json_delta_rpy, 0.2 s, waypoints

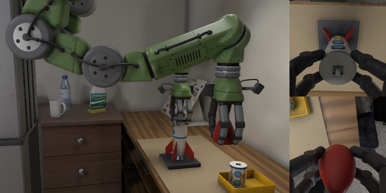R 447 -244 1023, 0 0 -100, -10 -100 0, 35, tips 19 -25 147, 18 26 146, -18 26 146, -18 -26 146. L 451 156 963, 0 -1 -100, -6 100 -1, 37, tips 19 26 146, 18 -26 146, -18 -26 146, -18 26 146. Base. Camera 130 -917 1248, 16 97 -17, 99 -16 0

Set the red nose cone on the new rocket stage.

{"right": {"position": {"x": 0.0, "y": 0.1, "z": 0.1}, "rotation": {"roll": 0.0, "pitch": -0.1, "yaw": 0.2}, "grip": 0.15, "thumb": {"thumb_x": -0.5, "thumb_y": 10.5, "thumb_z": -3.3}, "index": {"index_x": 2.0, "index_y": -16.2, "index_z": -5.0}, "middle": {"middle_x": 2.0, "middle_y": -15.4, "middle_z": -5.1}, "ring": {"ring_x": 2.0, "ring_y": 16.3, "ring_z": -5.1}}, "left": {"position": {"x": 0.1, "y": -0.1, "z": 0.3}, "rotation": {"roll": 0.0, "pitch": 0.2, "yaw": 0.2}, "grip": 0.33, "thumb": {"thumb_x": 0.0, "thumb_y": 3.1, "thumb_z": 0.1}, "index": {"index_x": 0.0, "index_y": -3.2, "index_z": 0.3}, "middle": {"middle_x": 0.0, "middle_y": -3.2, "middle_z": 0.3}, "ring": {"ring_x": 0.0, "ring_y": 3.1, "ring_z": 0.2}}, "base": {"forward": 0.1, "left": 0.2, "turn_left": 0.0}}
